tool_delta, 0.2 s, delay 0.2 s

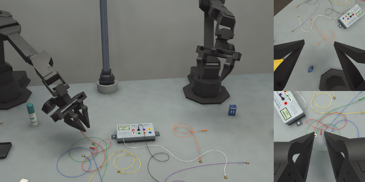R -189 564 749, 49 85 -21, -40 0 -92, 21. L 252 432 846, -26 88 -41, -79 5 61, 66. Camera 651, -1 49 87, 100 2 0

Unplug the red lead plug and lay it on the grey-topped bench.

R505500469500510501499 L500500500
